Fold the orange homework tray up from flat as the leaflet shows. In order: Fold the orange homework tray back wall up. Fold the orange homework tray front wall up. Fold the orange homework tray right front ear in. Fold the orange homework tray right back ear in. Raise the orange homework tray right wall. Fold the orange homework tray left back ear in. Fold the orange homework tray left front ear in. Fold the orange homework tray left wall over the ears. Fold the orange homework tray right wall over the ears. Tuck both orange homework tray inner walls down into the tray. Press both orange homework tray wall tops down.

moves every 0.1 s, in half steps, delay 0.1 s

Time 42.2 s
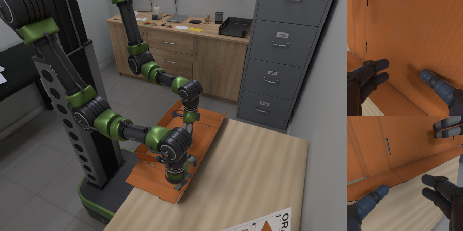C540 R506674378530580551542440569051t500466645i512534647m488534647e425625409 L506688430484582445525557579047t500532644i512467647m488467647e455632513

R484562502496498501500
R438538518
R415500540499506498500
R413472563501510497500
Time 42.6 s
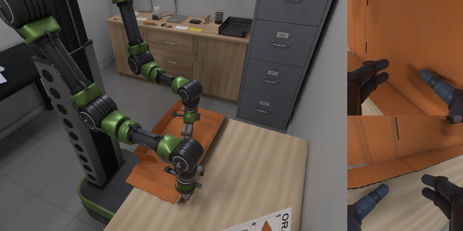C540 R508682375528582551541442571051t500466645i512534647m488534647e428623407 L506688430484582445525557579047t500532644i512467647m488467647e455632513

R433460591503514497500
R459462609504514499500
R498474619506514498500
R531488617506514498500
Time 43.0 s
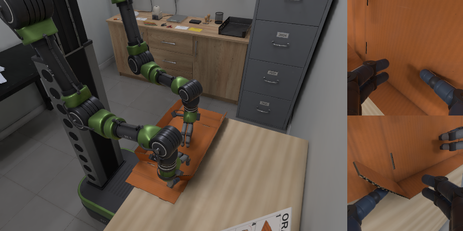C540 R497678387533581549544441568051t500465645i512534647m488534647e414631417 L506688430484582445525557578047t500532644i512467647m488467647e455632513

R567504603506514498500
R588518581506516498500
R591526550506516498500
R579526525506516498500
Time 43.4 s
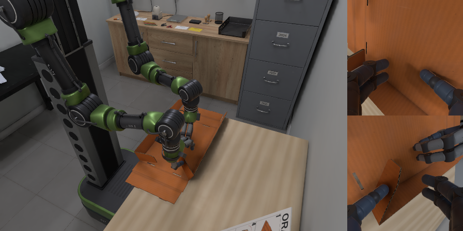C540 R504677404537579548549439563051t500465645i512534647m488534647e414631422 L506688430484582445525557578047t500532644i512467647m488467647e455632513

R550518508
R527510502
hold
hold
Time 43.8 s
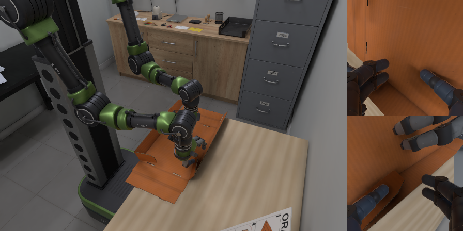C540 R514680407541578547552437558051t500465645i512534647m488534647e420629421 L506688430484582445525557578047t500532644i512467647m488467647e455632513

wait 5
Rt500501501
hold
hold
Rt500500499
hold
R494498500
R460484492501500497500
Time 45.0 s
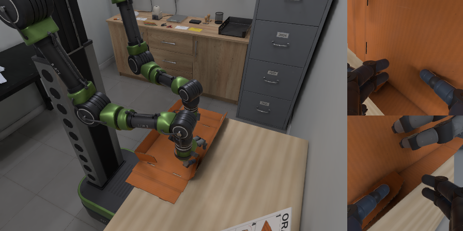C540 R515681407541578547552437558050t500466645i512534647m488534647e420629421 L506688430484582445525557578047t500532644i512467647m488467647e455632513

R423468479503500497500
R403460450
R398464427
R390474429500510500500
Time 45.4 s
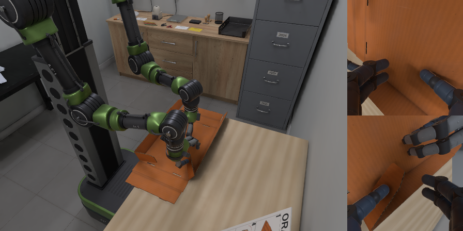C540 R506677403543577548551436557050t500466645i512534647m488534647e413632422 L506688430484582445525557578047t500532644i512467647m488467647e455632513

R378486452499524503500
R365496478497536503500
R359500498498542505500
R362504510498546505500
